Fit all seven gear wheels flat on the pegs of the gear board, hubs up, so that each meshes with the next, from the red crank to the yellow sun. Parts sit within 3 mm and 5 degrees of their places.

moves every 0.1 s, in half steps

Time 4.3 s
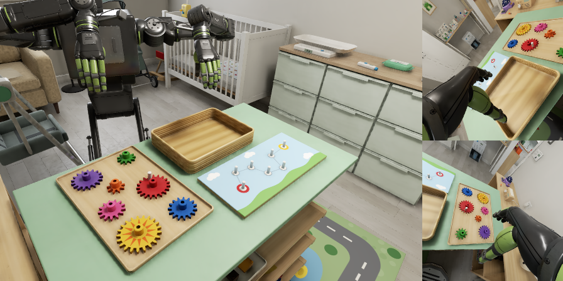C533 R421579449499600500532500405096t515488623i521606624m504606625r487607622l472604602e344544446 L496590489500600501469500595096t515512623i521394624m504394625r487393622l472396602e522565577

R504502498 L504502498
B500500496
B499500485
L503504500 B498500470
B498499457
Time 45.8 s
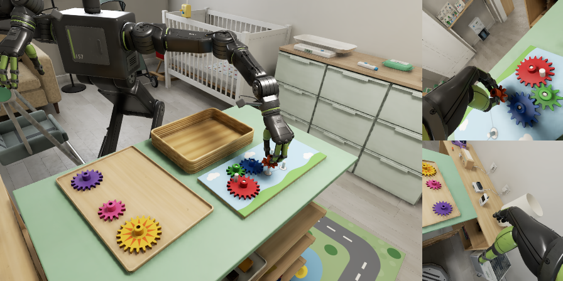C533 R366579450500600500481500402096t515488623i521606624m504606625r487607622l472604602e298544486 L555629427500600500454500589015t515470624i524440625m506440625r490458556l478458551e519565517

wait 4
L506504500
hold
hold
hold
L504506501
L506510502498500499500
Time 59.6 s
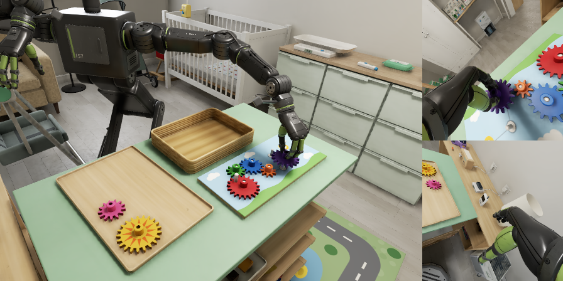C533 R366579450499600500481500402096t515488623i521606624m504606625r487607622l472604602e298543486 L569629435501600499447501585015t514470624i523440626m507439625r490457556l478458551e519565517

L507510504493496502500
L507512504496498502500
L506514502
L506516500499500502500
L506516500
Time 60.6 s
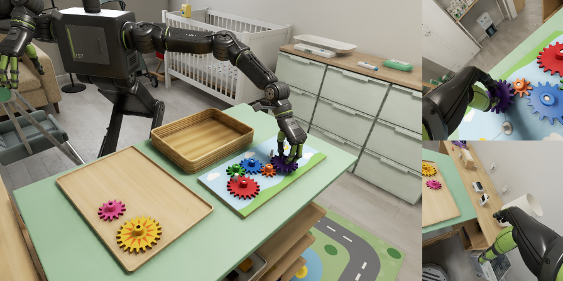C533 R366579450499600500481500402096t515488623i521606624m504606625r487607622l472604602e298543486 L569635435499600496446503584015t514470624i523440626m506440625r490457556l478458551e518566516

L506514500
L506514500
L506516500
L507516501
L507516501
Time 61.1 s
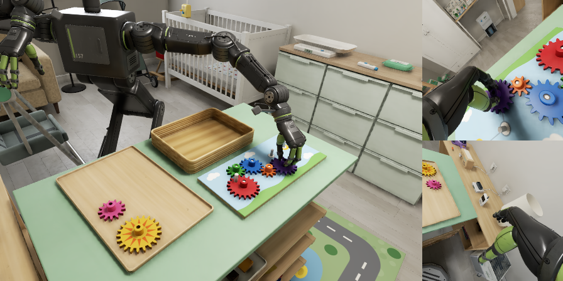C533 R366579450499600500481500402096t515488623i521606624m504606625r487607622l472604602e298543486 L569638435499600496446503584015t514470624i523440626m506440625r490457556l478458551e518567515

L508514499
L507512498
hold
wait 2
L506506500t502490497i499505498m500504498
L506502500t500499500i500500501m500501500
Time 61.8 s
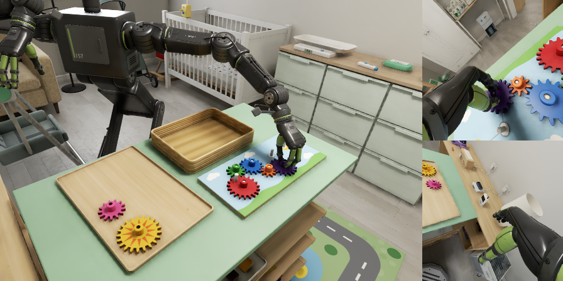C533 R366579450500600500481500402096t515488623i521606624m504606625r487607622l472604602e298543486 L569639435500600496446503584016t514471624i523440626m506440625r490457556l478458551e518567515

L506494500t500502500i500498500m500498500
L507482501t500504500i500496500m500496500
L507464501t501509500i500486499m500489500r500501502l500501502
L500450500t501521499i500478499m500477499r500502506l500502504
L477444490500502500500t501515500m500481500l500501503
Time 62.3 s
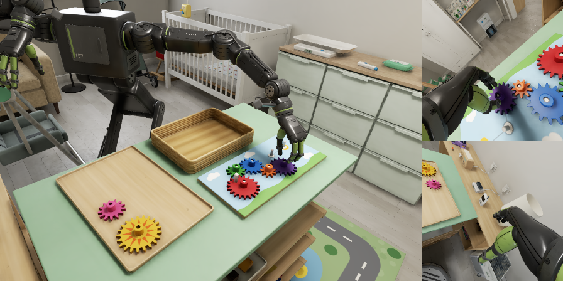C533 R366579450499600500481500402096t515488623i521606624m504606625r487607622l472604602e298543486 L569631434499600496446503584039t515481624i524427626m506427625r490459558l478459553e519565518

L450450481500504500500m500489500r500502504l501502503
L429470472502506501500t500501500r500500505l501502503
L414492465502506501500l501501503
L410502464502506501500e503502505
L408504462500508500500l501500502
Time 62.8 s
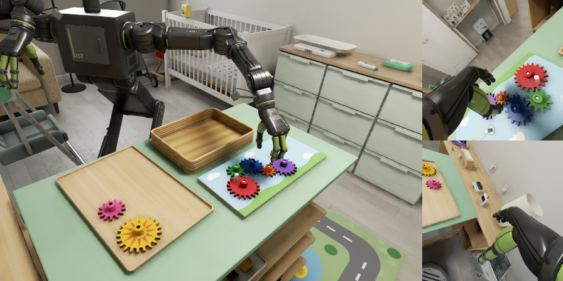C533 R366579450499600500481500402096t515488623i521606624m504606625r487607622l472604602e298543486 L548623426499600497450502587059t515490624i523416625m506416625r490460565l479461558e519563521

L408502462500508500500r500500501
L407502464502506501500l500500501
L407504464502506501500l500499501
L410504464500506500500
L407502464502506501500
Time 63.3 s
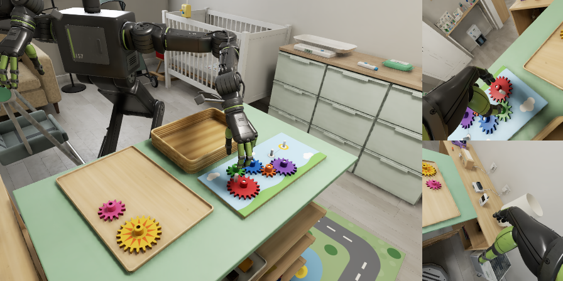C533 R366579450499600500481500402096t515488623i521606624m504606625r487607622l472604602e298543486 L521624416500600497456502590059t515490624i523416625m506416625r490460566l479461560e518565515

L407500464502506501500
L408502462500508500500
L408502462500508500500
L407502464502506501500e478512441
L407502464503506500500
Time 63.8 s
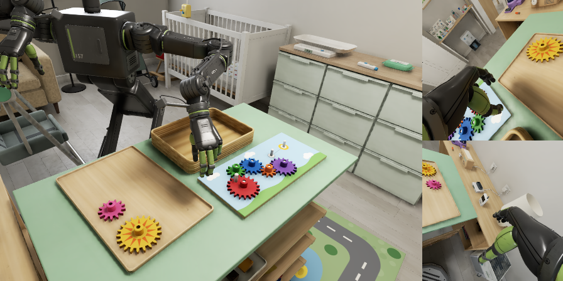C533 R366579450499600500481500402096t515488623i521606624m504606625r487607622l472604602e298543486 L495624406499600498462501592059t515490624i523416625m506416625r490460566l479461560e514570502

L407500464501506498500
L407502464500506500500
L407502464499508502500
L407502464500508500500
L407502464502506501500e444508430
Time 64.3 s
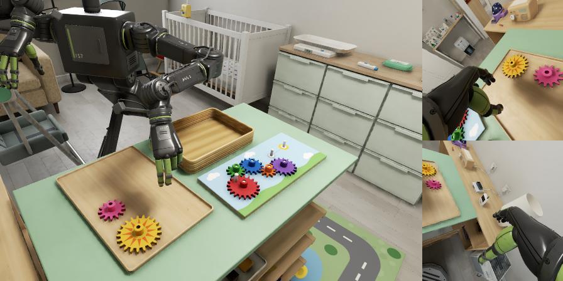C533 R366579450499600500481500402096t515488623i521606624m504606625r487607622l472604602e298543486 L468623396500600499468501595059t515490624i523416625m506416625r490460566l479461560e503574485

L407502464502506501500e439504430
L407502464500506500500e435506435
L408506465500506500500e429510438
L420522470500506500500e433510446
L436540476
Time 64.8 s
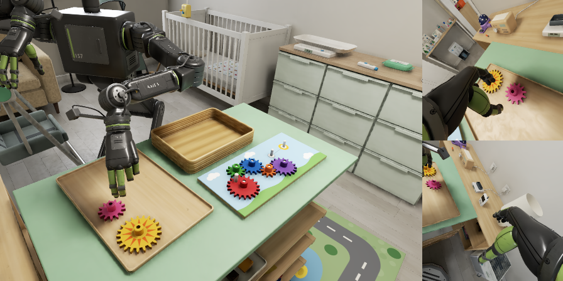C533 R366579450499600500481500402096t515488623i521606624m504606625r487607622l472604602e298543486 L443626386500600500473500596059t515490624i523416625m506416625r490460566l479461560e487576469

L465548485
L487548494
L500536500
L502520501
hold
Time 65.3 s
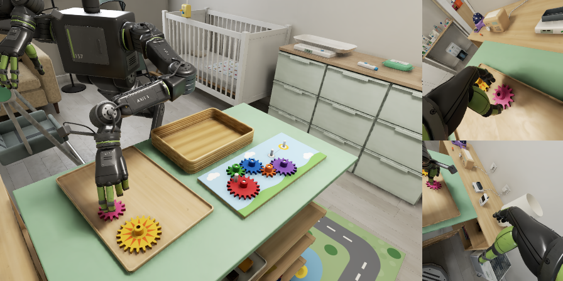C533 R366579450499600500481500402096t515488623i521606624m504606625r487607622l472604602e299543486 L437636384500600500474500597059t515490624i523416625m506416625r490460566l479461560e482581467

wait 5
L503500503
hold
L502500501
L502500501
hold
L502502501t500493500i500506500m500506500
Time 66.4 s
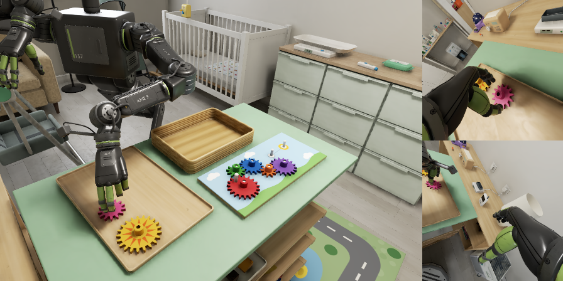C533 R366579450499600500481500402096t515488623i521606624m504606625r487607622l472604602e298543486 L437635384500600500474500597058t515490624i523416625m506417625r490460566l479461560e482581467

L502516501t500487500i500512500m500512500
L502530501i500512500m500512500
L502530501t500490500i500512500m500512500
L502522501t500491500i500512500m500512500
L503514503t500491500i500511500m500511500
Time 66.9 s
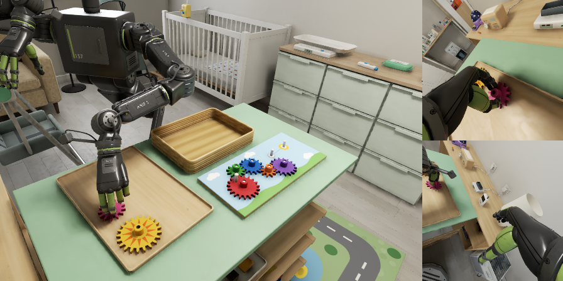C533 R366579450499600500481500402096t515488623i521606624m504606625r487607622l472604602e298543486 L437642384500600500474500597023t515473624i524435625m506435626r490460566l479461560e482583467

Lt500491500i500505500m500506500
Lt500501500m500501500
Lt501493498i499504499m500504498r500500499l500500499
Lt502485495i499508497m500508496r500500497l500500497
Lt502478492i498511496m499511495l501500497
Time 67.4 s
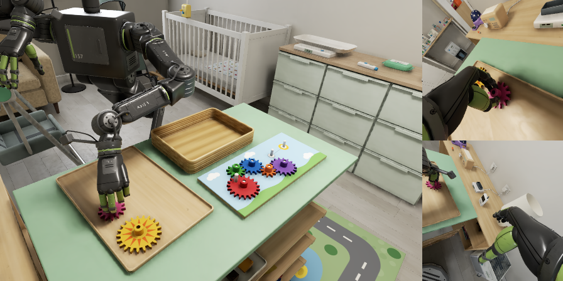C533 R366579450499600500481500402096t515488623i521606624m504606625r487607622l472604602e298543486 L437642384500600500474500597017t515470624i524438625m507439625r490460564l478461558e482584467

Lr500500497
Lt502479493i498512497m499511496r500500497l501499498
L502498501i498512496l501500498
L502488501r500500497l500500498
L503476500t501479493r500500497l500500498
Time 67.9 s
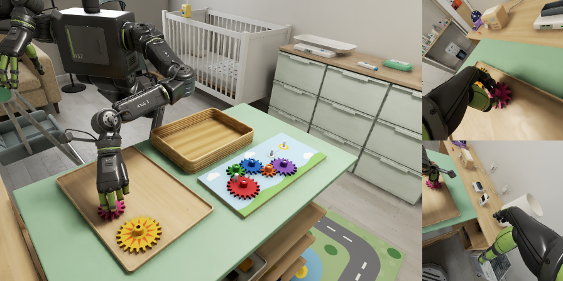C533 R366579450499600500481500402096t515488623i521606624m504606625r487607622l472604602e298543486 L437640384500600500474500597015t515470624i523439625m505440625r490460560l479460555e482583467

L503458500
L503440503r500499497l500499498
L510422506e505464497
L525416514500498500500e514458502
L554440529r500499499l500499499
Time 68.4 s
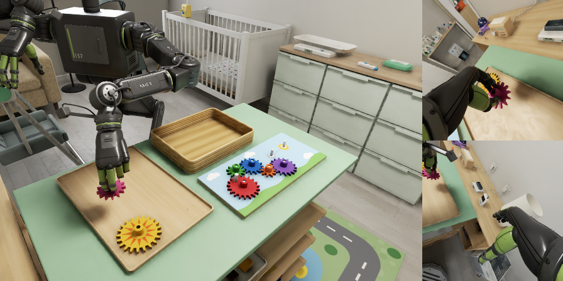C533 R366579450500600500481500402096t515488623i521606624m504606625r487607622l472604602e298543486 L441621386500600499473501596015t515470624i523439625m505440625r490459557l478459552e485576468

L582474545502498501500
L596492552502496501500
L596498552r499499499l500499499
L596502552500498500500
L596502552501498498500
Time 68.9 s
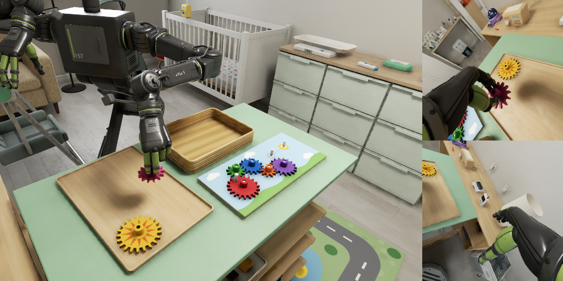C533 R366579450500600500481500402096t515488623i521606624m504606625r487607622l472604602e298543486 L466619400500600500470500596015t515470624i523439625m505440625r490458556l478458551e504573485

L596502552500498500500
L594502553500498500500
L596502552500496500500
L596502552
L596502552502498501500
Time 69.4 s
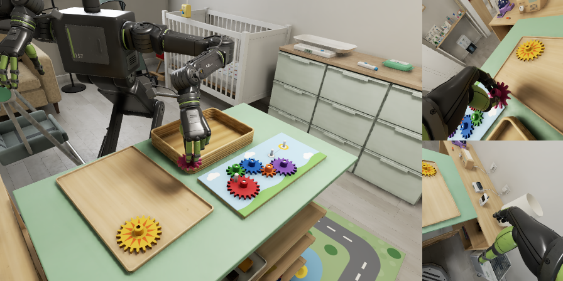C533 R366579450500600500481500402096t515488623i521606624m504606625r487607622l472604602e298543486 L492619414500600500468500595015t515470624i523439625m505440625r489458556l478458551e515568506

L596502552502496501500
L596502552t500479493r500499500
L596502552501498498500
L596502552501498498500e510486562
L596502552500496500500
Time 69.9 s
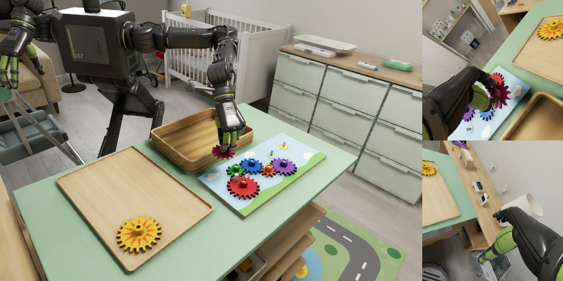C533 R366579450500600500481500402096t515488623i521606624m504606625r487607622l472604602e298543486 L518619428500600501465500594015t514470624i523439625m505440625r490457556l478458551e520562524

L596502552
L597504553500498500500
L596502552500498500500
L596502552500498500500
L596504552500496500500e498500536
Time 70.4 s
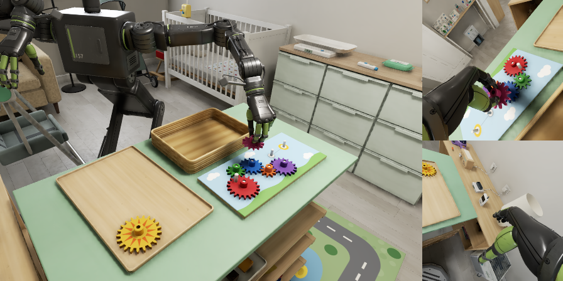C533 R366579450500600500481500402096t515488623i521606624m504606625r487607622l472604602e298543486 L544619442500600500463500593015t514470624i523439625m505440625r490457556l478458551e520559536

L596504552
L587514547500498500500
L575528539500498500500
L550540525
L526544512
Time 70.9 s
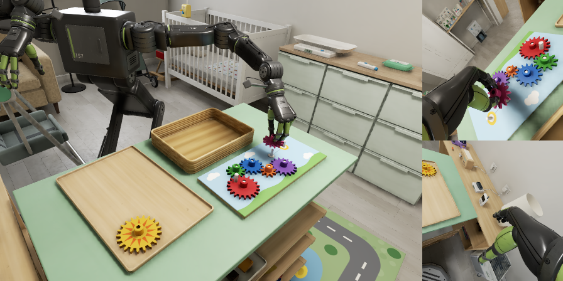C533 R366579450499600500481500402096t515488623i521606624m504606625r487607622l472604602e298543486 L562625452500600500461500592015t514470624i523439625m505440625r490457556l478458551e520561538

L512534505
L504520501
L504510501
hold
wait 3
L503504500
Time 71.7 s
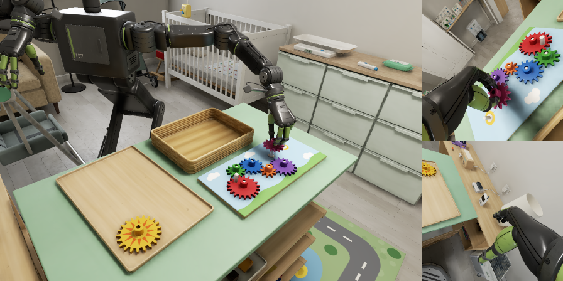C533 R366579450499600500481500402096t515488623i521606624m504606625r487607622l472604602e298543486 L563628452500600500461500592015t514470624i523439625m505440625r490457556l478458551e520562537

L506506500
L506506500
hold
hold
hold
L505508504497502500500
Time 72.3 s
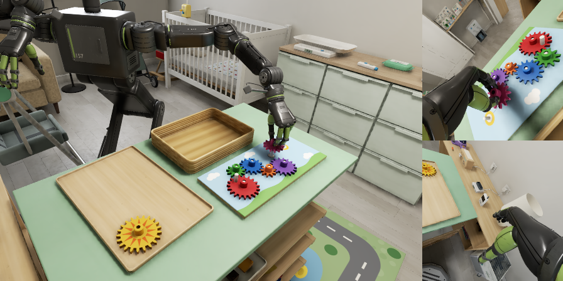C533 R366579450499600500481500402096t515488623i521606624m504606625r487607622l472604602e298543486 L563629452500600500461500592015t514470624i523439625m505440625r490457556l478458551e520562537

L505512507496506499500
L503512505496506499500
L504514501
L504516501499502502500
L504514501
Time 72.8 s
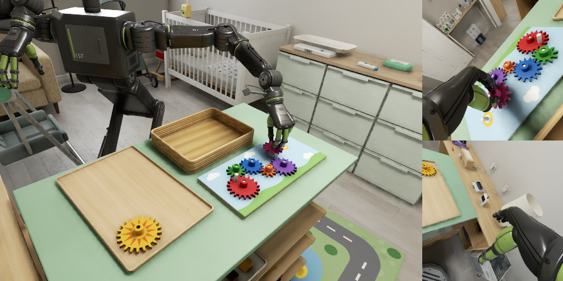C533 R366579450499600500481500402096t515488623i521606624m504606625r487607622l472604602e298543486 L562632453501600497464503593015t514470624i523439625m505440625r490457556l478458551e520563538

L504514501
L506514500
L506516500
L504516501
L504516501
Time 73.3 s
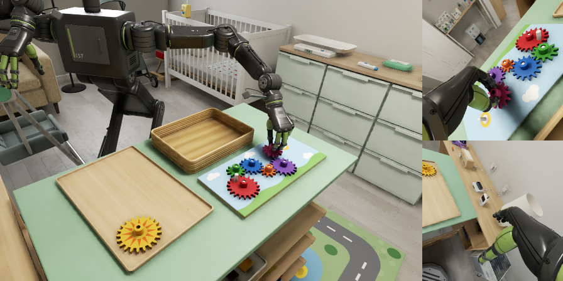C533 R366579450499600500481500402096t515488623i521606624m504606625r487607622l472604602e298543486 L562635453501600497464503593015t514470624i523439625m505440625r490457556l478458551e520564537

L504514501
L506514500
L506516500
L504516501
L504516501
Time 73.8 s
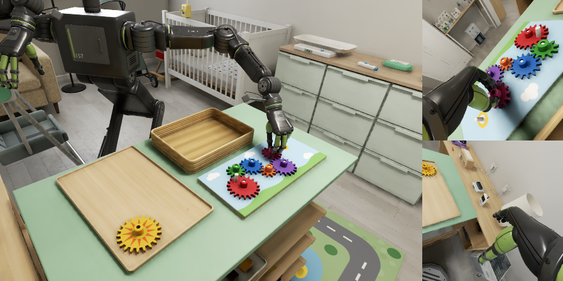C533 R366579450499600500481500402096t515488623i521606624m504606625r487607622l472604602e298543486 L562638453501600497464503593015t514470624i523439625m505440625r490457556l478458551e520565536

L506516500
L506514500
Lt501483495m501509496
Lt501485496i499509497m501508497
Lt501482495i499510497m500509496
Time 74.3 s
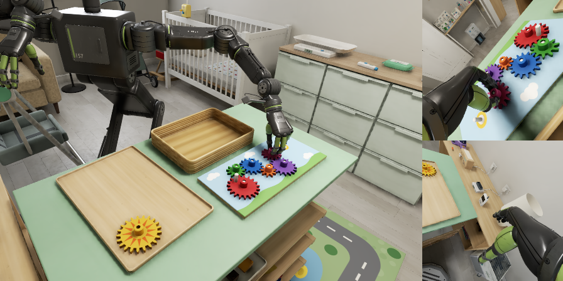C533 R366579450500600500481500402096t515488623i521606624m504606625r487607622l472604602e298543486 L563639452501600497464503593016t514471624i524440625m507440625r490457556l478458551e520565535

L506510502t501479493i498511496
Lt502478492m499510495
Lt502478493
L504508501t502484495i499509497m500508497
L504506501t500495499i500503499m500503499
L504502501t500501500i500499500m500499500
L504494501t500503500i500497500m500497500
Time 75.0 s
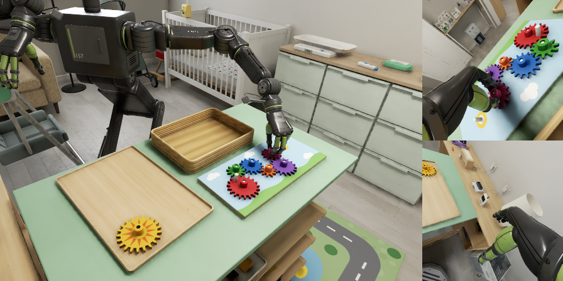C533 R366579450499600500481500402096t515488623i521606624m504606625r487607622l472604602e298543486 L562638452501600497464503593019t514472624i524438625m506438626r490457556l478458551e520565536

L506484502t500504500i500495500m500495500
L504466501t501516500i501481500m500481500r500502503l501502503
L501450498t501518500i500479500m500478499r500501503l501503504
L483442483t501513500i499485500m500484500r500502507l500501504
L462446464i499494500m500494500r500500504l501502503
